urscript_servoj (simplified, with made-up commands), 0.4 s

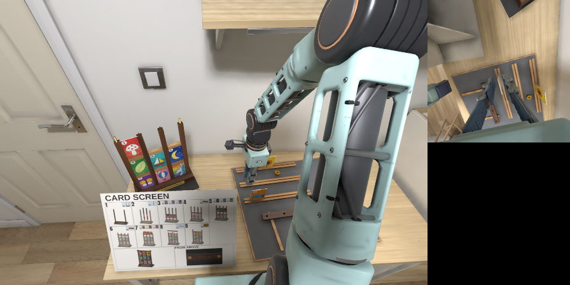R joints 18 32 16 122 -18 28 97, 436 -23 182, 0 0 -100, 100 9 0, 22. Torso joints 442. Base. Camera 0 131 829, 69 -4 -72, -5 -100 0
servoj([0.3069, 0.5605, 0.2873, 2.1239, -0.3128, 0.4938, 1.6934])
rq_move(214)
set_torso([0.442])
set_base([0.000, 0.000, 0.0000])

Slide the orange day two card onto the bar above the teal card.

servoj([0.3789, 0.6293, 0.2358, 2.1192, -0.3471, 0.4282, 1.6097])
rq_move(213)
set_base([0.000, 0.000, -0.0001])
